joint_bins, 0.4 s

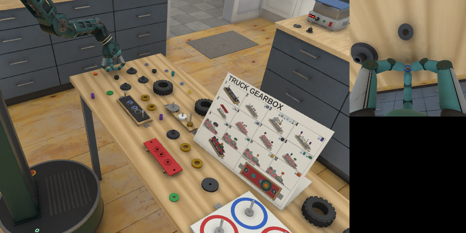R joints -40 22 54 -42 -68 -93, 448 225 13, 0 0 -100, -84 54 0, 16, tips 0 -16 136, 14 8 136, -14 8 136. Torso joints 811. Base. Camera 144 -1164 836, 34 70 -63, 91 -40 5

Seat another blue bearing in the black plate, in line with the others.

110 92 219 139 93 84 2 128 130 126 126 126 127 130 126 127 128 128 128 128
